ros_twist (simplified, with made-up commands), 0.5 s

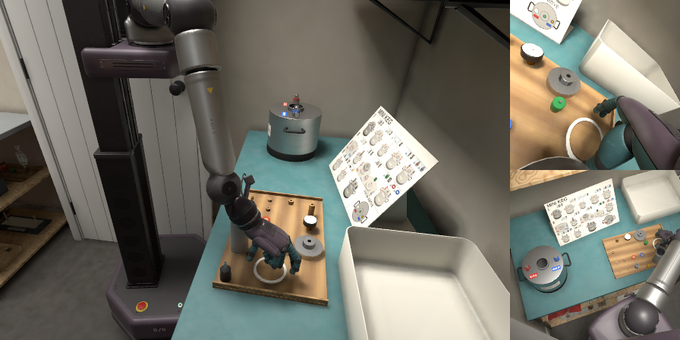R 387 -483 826, 0 0 -100, 94 -33 0, 93, tips 15 -8 124, 24 101 125, 6 101 125, -10 40 66, -21 39 60. Base. Camera 285 -992 1394, 9 85 -51, 100 -8 4

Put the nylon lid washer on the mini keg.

twist: {linear: {x: -0.003, y: 0.000, z: -0.026}, angular: {x: 0.00, y: 0.00, z: 0.00}}
gripper: {position: 0.093}
thumb: {thumb_x: 0.000, thumb_y: 0.000, thumb_z: 0.000}
index: {index_x: 0.000, index_y: 0.000, index_z: 0.000}
middle: {middle_x: 0.000, middle_y: 0.000, middle_z: 0.000}
ring: {ring_x: 0.000, ring_y: 0.000, ring_z: 0.000}
little: {little_x: 0.000, little_y: 0.000, little_z: 0.000}
cmd_vel: {linear: {x: 0.000, y: 0.000}, angular: {z: 0.000}}
